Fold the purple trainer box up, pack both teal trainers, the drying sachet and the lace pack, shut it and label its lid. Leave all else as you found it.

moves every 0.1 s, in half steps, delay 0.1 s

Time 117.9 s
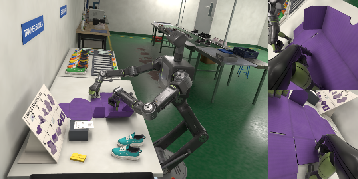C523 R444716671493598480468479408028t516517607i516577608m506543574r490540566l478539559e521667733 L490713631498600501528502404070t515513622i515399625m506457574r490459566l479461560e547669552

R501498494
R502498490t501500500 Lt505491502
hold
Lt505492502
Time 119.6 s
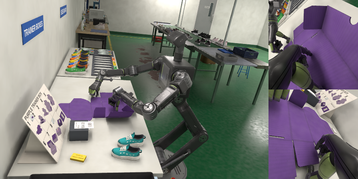C523 R444713669493598481468479408029t515516607i516577608m506543574r490540566l478539559e520666733 L490713631498600501528502404071t515514622i515399625m506457574r490459566l479461560e547669552

R505470485t502502499
R505470481
R502476486
R499488504t503502499
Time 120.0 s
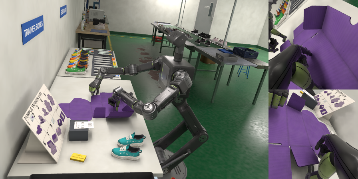C523 R445707668493598481468480407029t515516607i516577608m506543574r490540566l478539559e520664734 L490713631498600501528502404071t515514622i515399625m506457574r490459566l479461560e547669552

R497514518
R496550526t500499500
R498560512t498499501
R502534490500500500500
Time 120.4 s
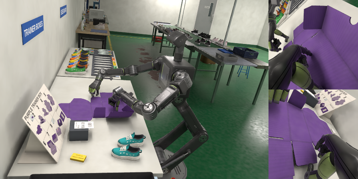C523 R444713671494598480468479407027t518518606i516577608m506543574r490540566l478539559e520666734 L490713631498600501528502404071t515513622i515399625m506457574r490459566l479461560e547669552

R504504476t499499500
R506482479
R503466484
R503454484e492478509
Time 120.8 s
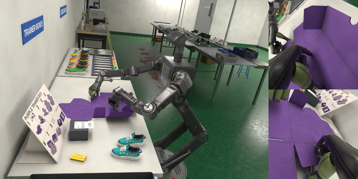C523 R445713667493598480468479407028t516517607i516577608m506543574r490540566l478539559e520667732 L490713631498600501528502404071t515513622i515399625m506457574r490459566l479461560e547669552

R506452477496500501500t499498501i499502501
R508458467489500502500
R510464461485500504500t498495504i499504504
R512462453483500505500t499495504
